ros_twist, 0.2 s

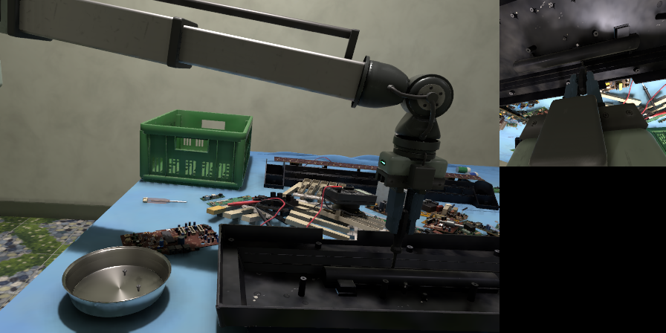R 1063 -287 104, 1 -1 -100, -100 3 -1, 18. Camera 746 -846 342, 9 96 -26, 99 -7 8

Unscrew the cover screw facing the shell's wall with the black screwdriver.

twist: {linear: {x: -0.002, y: -0.004, z: 0.000}, angular: {x: 0.00, y: 0.03, z: 2.05}}
gripper: {position: 0.010}
